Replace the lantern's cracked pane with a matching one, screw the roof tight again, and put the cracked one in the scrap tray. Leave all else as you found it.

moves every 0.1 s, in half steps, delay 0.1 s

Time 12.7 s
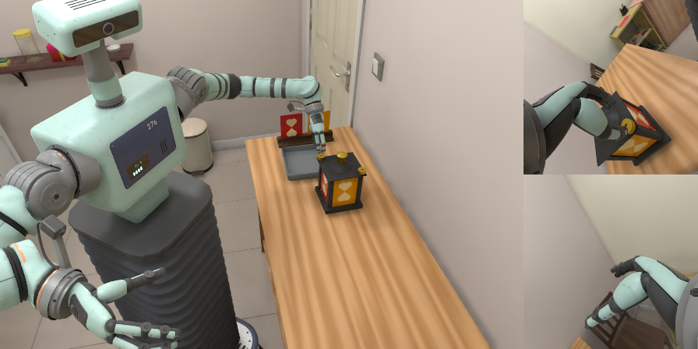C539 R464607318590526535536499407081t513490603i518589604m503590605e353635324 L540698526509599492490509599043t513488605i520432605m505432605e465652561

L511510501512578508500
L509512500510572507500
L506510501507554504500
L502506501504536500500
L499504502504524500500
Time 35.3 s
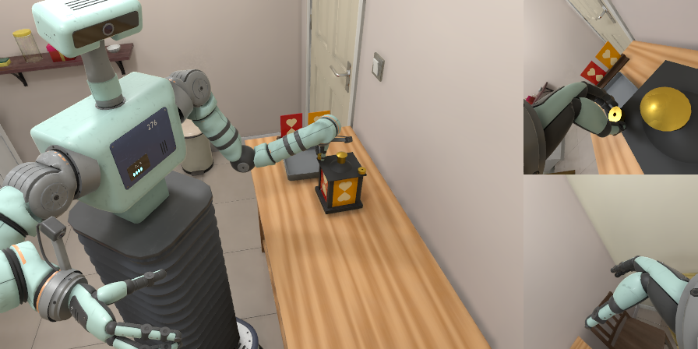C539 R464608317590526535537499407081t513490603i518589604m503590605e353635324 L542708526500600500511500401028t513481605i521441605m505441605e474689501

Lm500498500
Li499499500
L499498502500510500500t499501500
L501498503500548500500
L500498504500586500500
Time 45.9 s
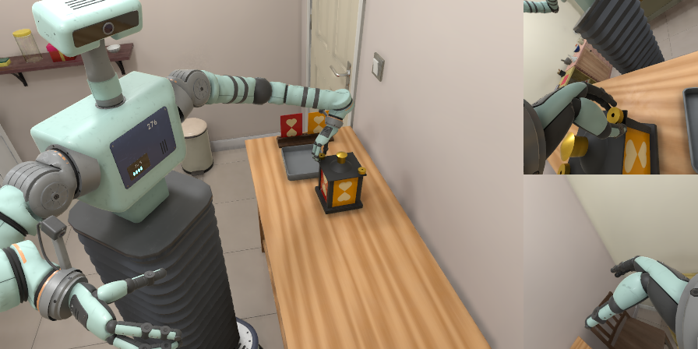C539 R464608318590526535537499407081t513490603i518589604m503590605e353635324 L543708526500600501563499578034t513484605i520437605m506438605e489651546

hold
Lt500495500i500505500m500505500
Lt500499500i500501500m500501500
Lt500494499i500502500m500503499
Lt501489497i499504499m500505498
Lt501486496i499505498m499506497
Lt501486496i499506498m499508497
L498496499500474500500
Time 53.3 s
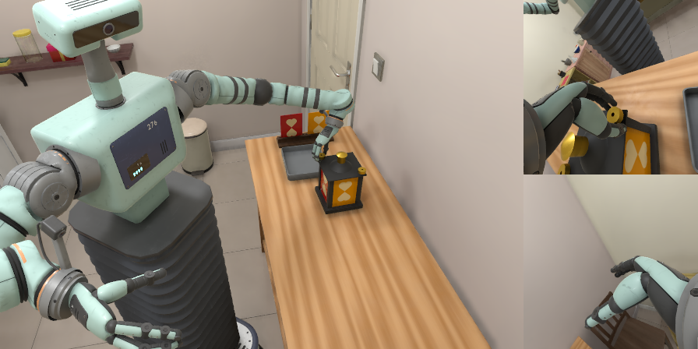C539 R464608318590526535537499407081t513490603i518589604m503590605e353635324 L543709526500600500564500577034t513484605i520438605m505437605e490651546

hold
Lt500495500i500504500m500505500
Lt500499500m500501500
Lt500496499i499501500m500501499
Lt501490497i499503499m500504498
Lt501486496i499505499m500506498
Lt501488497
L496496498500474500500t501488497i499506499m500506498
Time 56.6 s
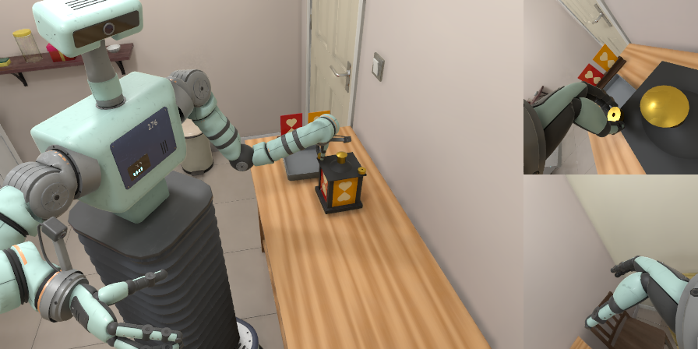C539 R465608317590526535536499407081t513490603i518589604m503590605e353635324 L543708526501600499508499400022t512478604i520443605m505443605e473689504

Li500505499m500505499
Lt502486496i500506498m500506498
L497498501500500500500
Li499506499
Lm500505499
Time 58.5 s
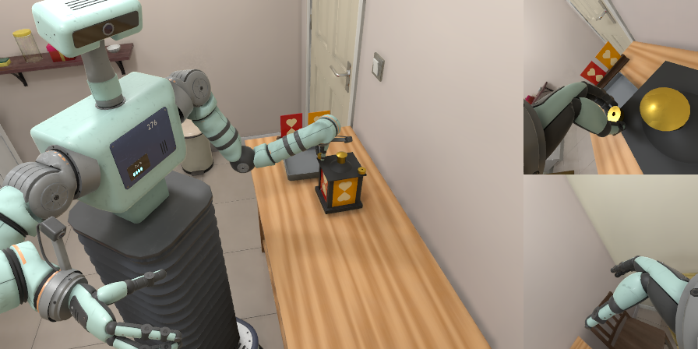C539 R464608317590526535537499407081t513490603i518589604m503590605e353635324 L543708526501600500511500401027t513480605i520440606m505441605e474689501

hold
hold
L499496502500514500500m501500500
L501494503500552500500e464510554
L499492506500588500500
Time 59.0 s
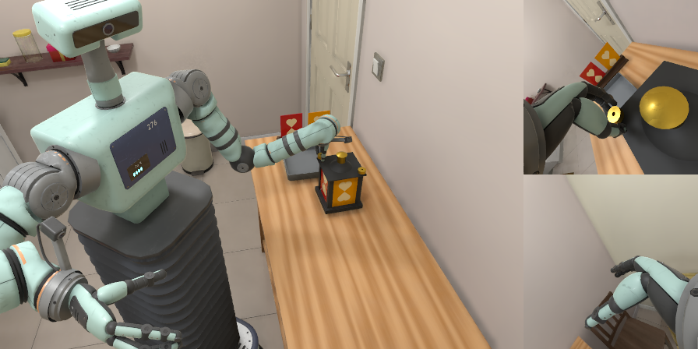C539 R464608317590526535537499407081t513490603i518589604m503590605e353635324 L543708526501600500507500400034t513484605i520437606m505437605e473689502

L497494505499602502500
L496498503499606502500e440458658
L497500501497606501500
L498502499497606501500
L498500499497606501500
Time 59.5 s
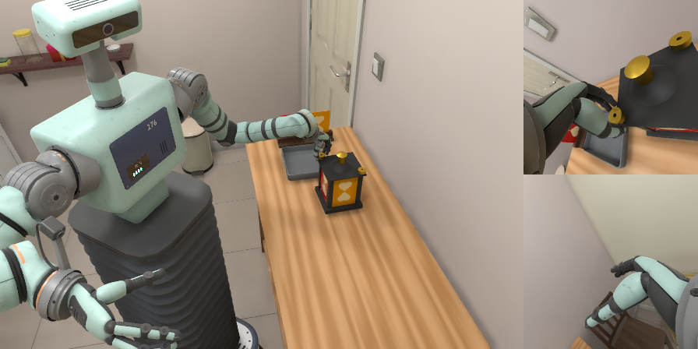C539 R464608317590526535537499407081t513490603i518589604m503590605e353635324 L543708526500600500424500434034t513484605i520437606m506437605e458682538

L498498499497604501500
L500496500497600501500
L499496502498596499500
L501496503496588498500e515442532
L501498503497582501500
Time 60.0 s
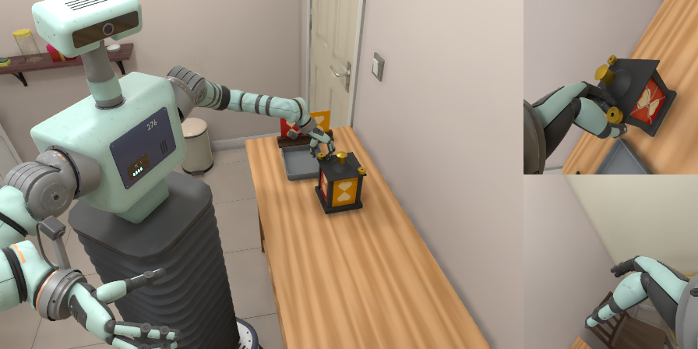C539 R464608317590526535537499407081t513490603i518589604m503590605e353635324 L542708526499600501403499525034t513484605i520437606m506437605e453660561

L502498501497584501500e535480502
L502498501498590499500
L502496501498598499500
L500496500500602500500
L501496498500604500500
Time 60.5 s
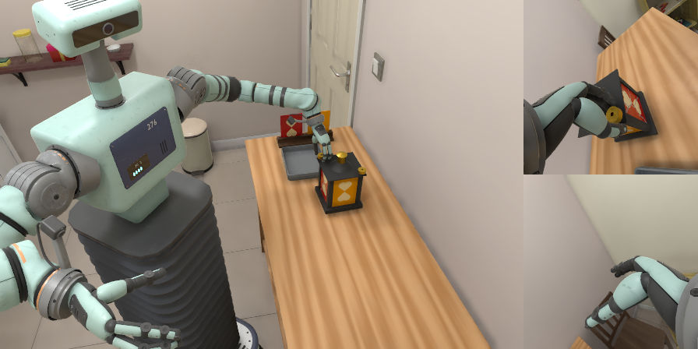C539 R464608318590526535537499407081t513490603i518589604m503590605e353635324 L542708527499600500455500589034t513484605i520437606m506437605e464654560

L501496498500604500500
L500498500502604501500
L499496502502596501500
L500496500502568501500
L497496501502540501500
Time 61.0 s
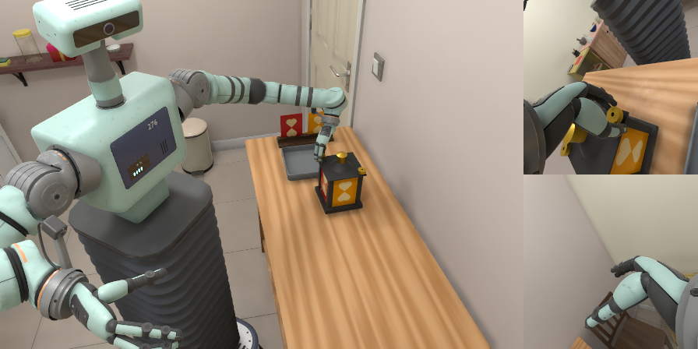C539 R464608317590526535536499407081t513490603i518589604m503590605e353635324 L543708526500600499548500588034t513484605i520437606m506437605e486652549

L495496502502518501500
hold
L497498501
hold
Lt500495500i500505500m500504500
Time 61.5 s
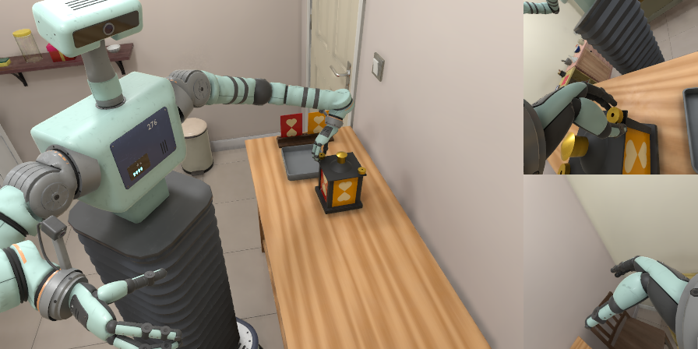C539 R464608317590526535537499407081t513490603i518589604m503590605e353635324 L543708527500600500563500578034t513484605i520437606m506437605e489651546

Lt500494500i500506500m500505500
Lt500494500i500506500m500506500
Lt500497499i499502499m500502499
Lt500493498i499503499m500503499
Lt501488497i499505499m499505498
L498496499500488500500t501487497i499506499m499506498
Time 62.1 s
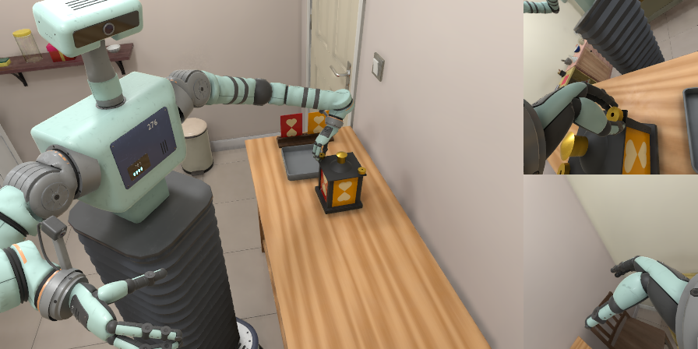C539 R464608317590526535537499407081t513490603i518589604m503590605e353635324 L543709526500600500563500578024t513479604i520443605m506442605e490652546

L498496499500450500500t501487497i499506499m500507498
L498496499500418500500i499507498e440514540
L496496500501406498500m500506498
L497496501501402498500
L498496499500402500500
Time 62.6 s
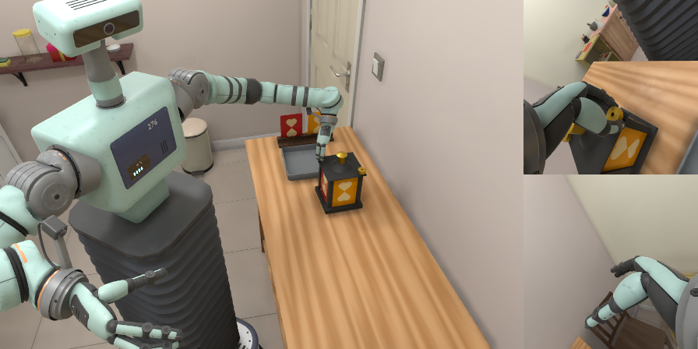C539 R464608318590526535537499407081t513490603i518589604m503590605e353635324 L543709526499600501515499599021t513478604i520444605m506443605e478654554

L498498499498404499500
L498498499499404497500
L500496500501408498500e441494524
L500496500500416500500
L498498499498422499500e468506506
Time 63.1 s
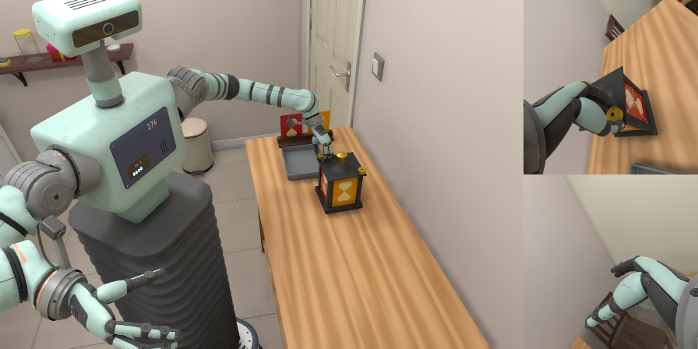C539 R464608317590526535537499407081t513490603i518589604m503590605e353635324 L543708526499600501430499572021t513478604i520444605m505443605e459653563

L498498499499426497500
L498498499500426500500e479540483
L498498499500418500500
L499496502502410501500
L499496502502406501500e512574439
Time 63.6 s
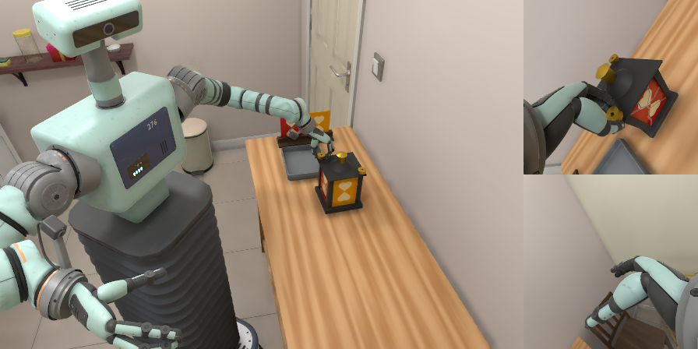C539 R464607318590526535536499407081t513490603i518589604m503590605e353635324 L543708526499600499400500505021t512477604i520444605m505443605e453661560

L500498500503404499500
L500496500501402498500
L499496502500402500500
L499494502502404501500
L499494502502408501500t499487496
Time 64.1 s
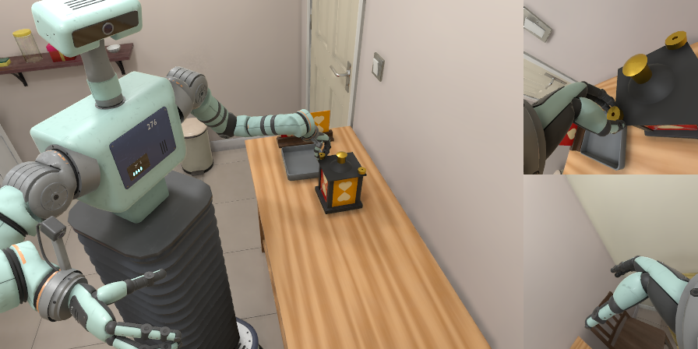C539 R464608317590526535536499407081t513490603i518589604m503590605e353635324 L543708526501600498436499423021t514478605i520444605m505444605e460682537

L499492502502416501500
L497492501502426501500i499505499m500504499
L497492501502446501500
L497490501502466501500e529496436
L496490503503484499500t501488497m500505498
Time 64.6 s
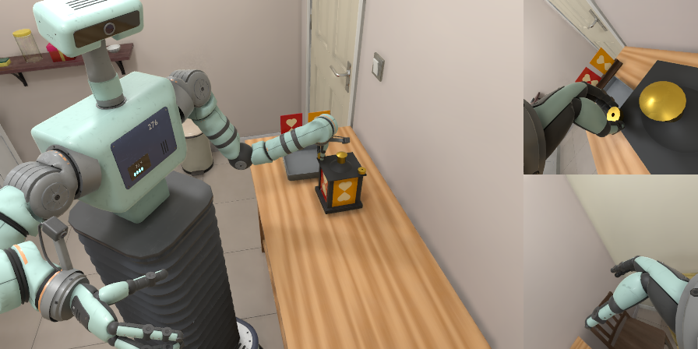C539 R465608317590527535536499407081t513490603i518589604m503590605e353635324 L543708526500600499503499400021t512478604i520444605m505443605e473689504

Lt501489497i499505499
L497492501500500500500t501490498i500504499m500504498
Lt501491498
L497496501
hold
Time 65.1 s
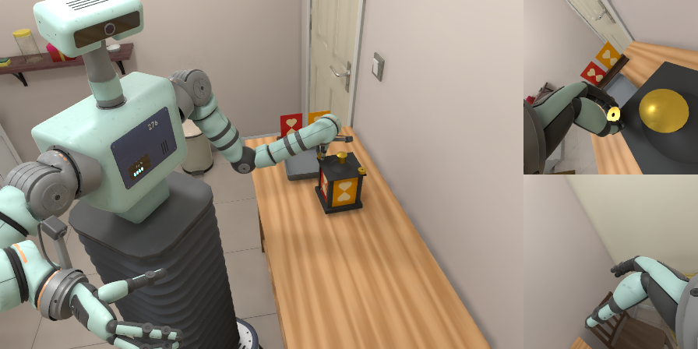C539 R464608317590526535537499407081t513490603i518589604m503590605e353635324 L543708526500600500511500401022t512478605i521444605m505443605e474689500

hold
hold
L497498501
hold
L497496501
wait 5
Lt502491498m500503499
Lt501496499i499502499m500502499
Lt499500500i500499500m500499500
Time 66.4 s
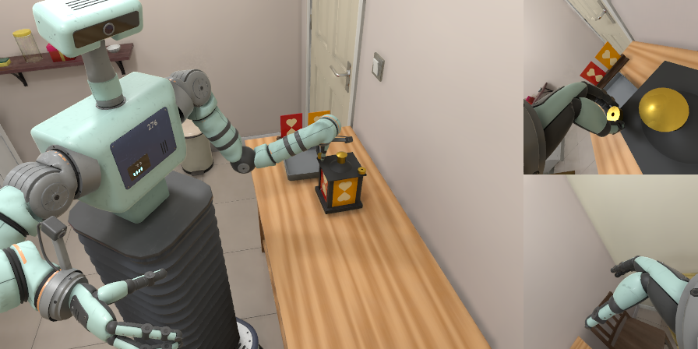C539 R464608317590526535537499407081t513490603i518589604m503590605e353635324 L543708526500600500511500401022t513478605i521444605m505443605e474689500

Lt500501500
Lt500502500i500498500m500498500
L499498502t500502500i500498500m500498500
Lt500503500i500497500m500497500
Lt500504500i500495500m500497500
hold
Li499498500
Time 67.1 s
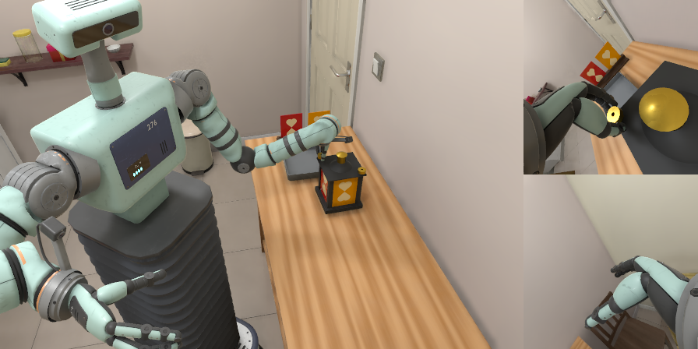C539 R464608317590526535537499407081t513490603i518589604m503590605e353635324 L543708526500600500511500401032t512483605i521438605m506439605e474689500

Lm500499500
L498494504500526500500
L498492504500570500500
L498492504498596499500e435494640
L496496503498604499500e435468662
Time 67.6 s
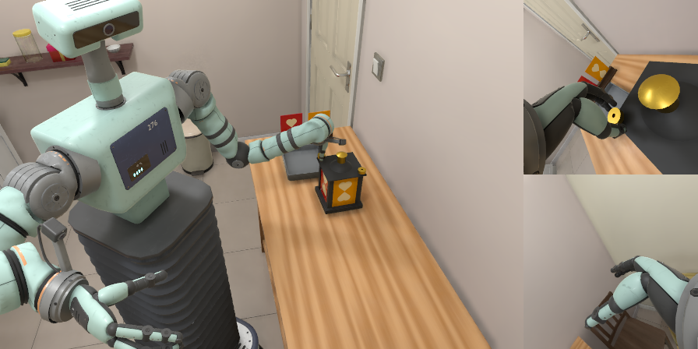C539 R464608317590526535537499407081t513490603i518589604m503590605e353635324 L543707526500600500477500403034t512484605i520437605m506437605e469690509

L496500503499606502500
L497502501497606501500
L498500499497604501500
L499498497497604501500
L501498498497604501500
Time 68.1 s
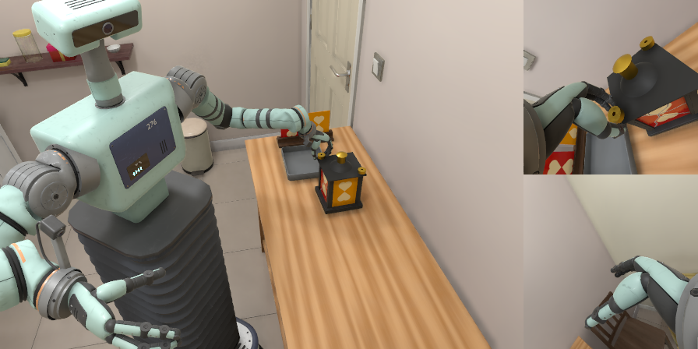C539 R464607318590526535537499407081t513490603i518589604m503590605e353635324 L542708526499600501406499466034t512484605i520437605m506437605e455675548

L500496500497600501500
L499496502496592500500e509430545
L501496503496586498500
L503496504498586499500e529470510
L504496502500588500500
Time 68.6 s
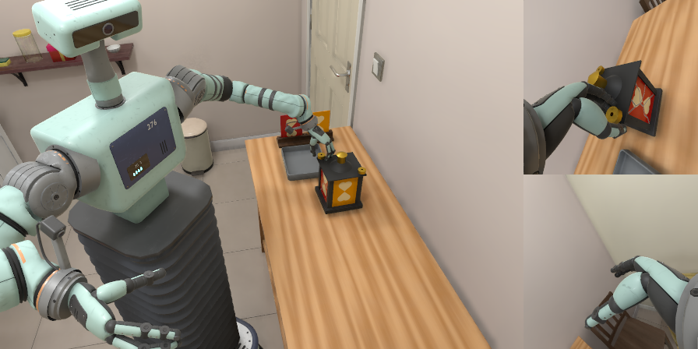C539 R464607318590526535537499407081t513490603i518589604m503590605e353635324 L542708527499600501415499552034t512484605i520437605m506437605e455655563

L503496499497594501500
L501498498497600501500
L501496498498602499500
L500496500500602500500
L500496500502604501500
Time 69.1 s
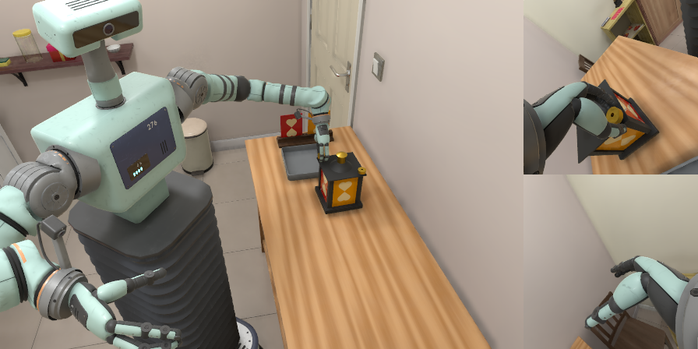C539 R464607318590526535536499407081t513490603i518589604m503590605e353635324 L543708526500600500491500600034t512484605i520437605m506437605e471653558

L500496500502604501500
L500496500502586501500
L500496500502556501500
L497498501502530501500
hold
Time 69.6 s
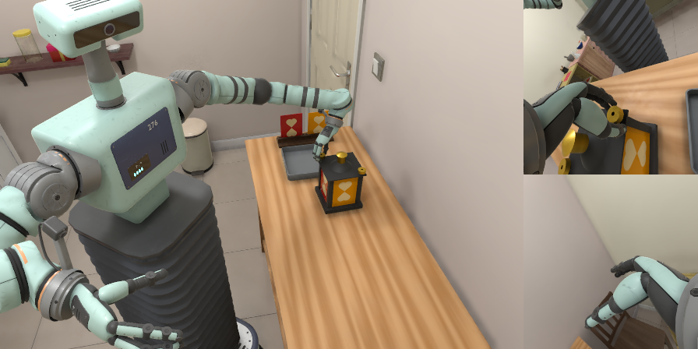C539 R465608317590527535536499407081t513490603i518589604m503590605e353635324 L543708526500600500561500579034t512484605i520437605m506437605e489651547

hold
hold
Lt500499500i500501500
Lt500494500i500505500m500505500
Li500505500
Lt500495500i500505500m500505500
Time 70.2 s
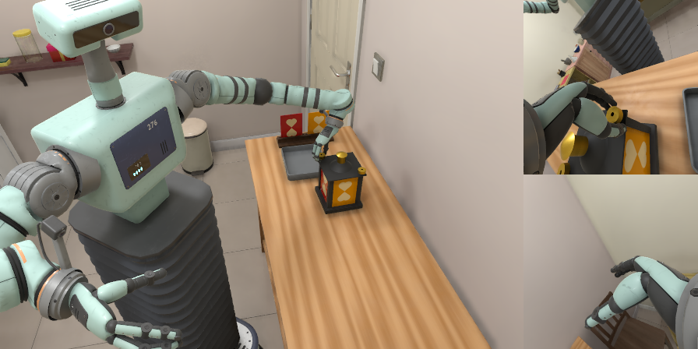C539 R464608317590526535536499407081t513490603i518589604m503590605e353635324 L543708526500600501563500577031t512483605i520439605m506438605e490651546

Lt500498500i500501500m500501500
Lt501494498i500503499m500502499
Lt501489497i499505498m500504498
Lt501487496i499506498m500505498
hold
L498496499500474500500t501488497i499506499m499505499
L496496498500434500500e453510532
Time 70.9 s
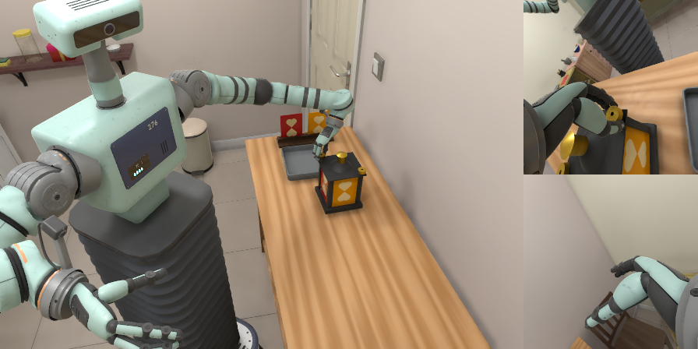C539 R465608317590526535537499407081t513490603i518589604m503590605e353635324 L543709526500600501561500579022t513477604i520443605m506443605e490651546

L496496500501410498500
L496496500499402497500t501488497i500505499
L497496501498400499500t501487497i500506499
L498496499500400500500
L498496499501402498500
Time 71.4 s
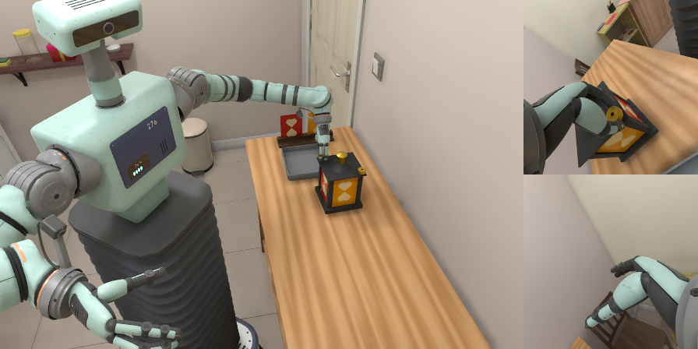C539 R464607318590526535537499407081t513490603i518589604m503590605e353635324 L543708527499600501479499598022t512477604i520443605m505443605e472653557

L498496499499404497500e432496529
L498498499499412497500
L499498497499420497500e464496514
L499498497500426500500e474510503
L498498499500428500500
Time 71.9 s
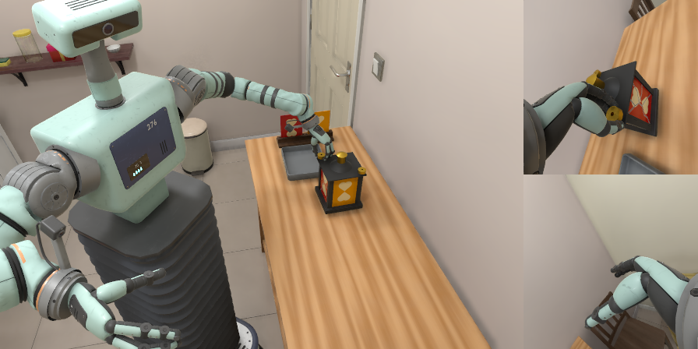C539 R464608318590526535537499407081t513490603i518589604m503590605e353635324 L542708526499600500413499549022t512477604i520443605m505443605e457652564

L500498500500424500500e484546479
L500496500500416500500
L500496500503410499500
L500498500503404499500e519578436
L500496500503400499500
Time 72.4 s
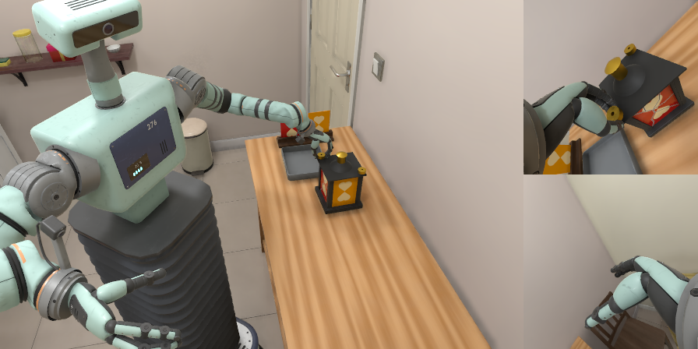C539 R464608317590526535536499407081t513490603i518589604m503590605e353635324 L542708526500600499404499472022t512477604i520443606m505443605e454664558

L500496500502400501500
L502498501502402501500
L502496501502404501500
L500494500504410502500
L500496500503420504500
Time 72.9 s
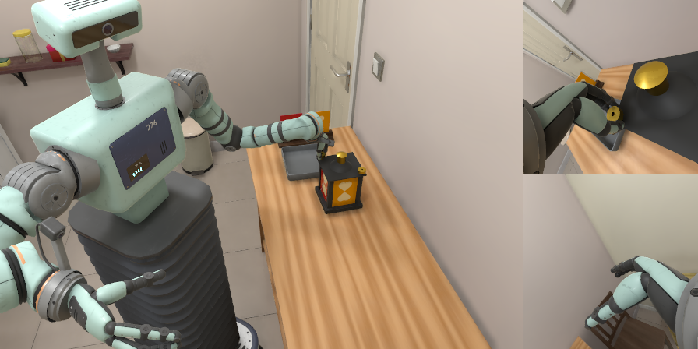C539 R464608317590526535536499407081t513490603i518589604m503590605e353635324 L543708526502600498465499406022t512478604i520444605m505444605e464686528

L500496500501436503500
L498496499501454503500e535498412
L498496499502474501500
L497498501502490501500t502488497m501504498
L497498501
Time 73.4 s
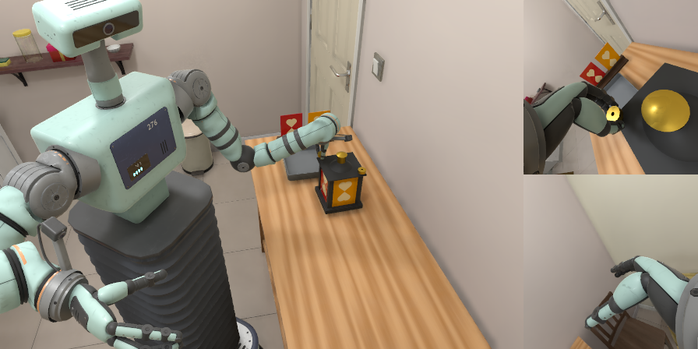C539 R464608317590526535537499407081t513490603i518589604m503590605e353635324 L543707526501600499511499401022t512478604i520443605m505444605e474689502

hold
Lt501492498i499505499m500502500
L499488502500502500500
L497472501500504500500e505500480
L485472495502522496500m500503499e476512499
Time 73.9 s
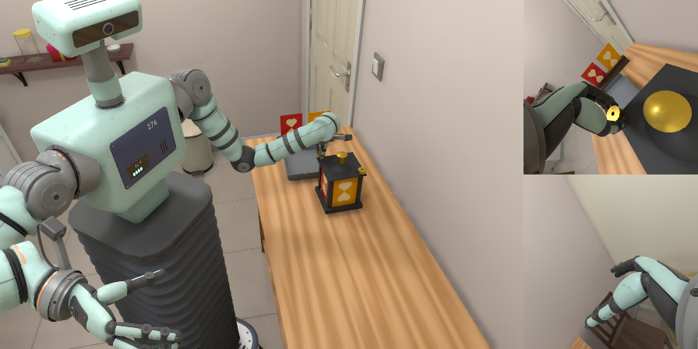C539 R464608317590526535537499407081t513490603i518589604m503590605e353635324 L543706526501600500510500400022t513478604i520443606m506443605e474688501

L461486488505550489500
L450500484510568485500
L446516482511578483500t502490497i499506498m500504498
L448532483512582484500t502488497i498507498m500505498e384458677
L453544483516582486500e406420681
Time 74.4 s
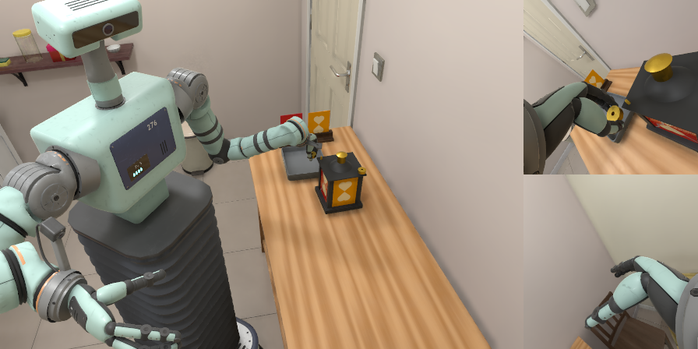C539 R464608317590526535537499407081t513490603i518589604m503590605e353635324 L533705522515599505457511411022t513478604i520443605m506443605e453692519

L455562482516582490500i499507498e434398657
L458576481516580495500e462396622
L463588484513568504500t501488497e495416582
L474596489505554516500e523444547
L492600498498538526500e547468523
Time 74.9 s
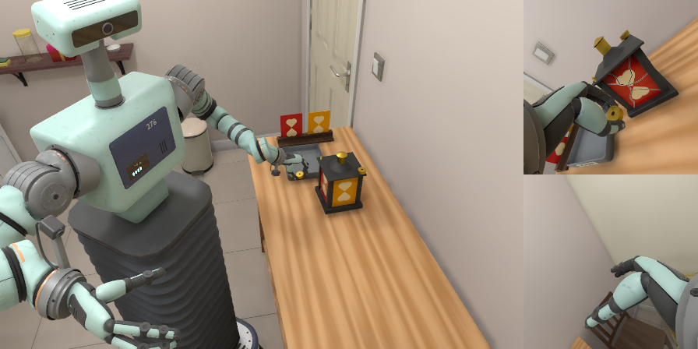C539 R464607318590526535537499407081t513490603i518589604m503590605e353635324 L522725517522597506410523462022t513478604i520443605m506444605e439669555

L513598509495522533500e566484506
L524580514494510530500
L523556512495504520500
L514536507
L504518502499500502500
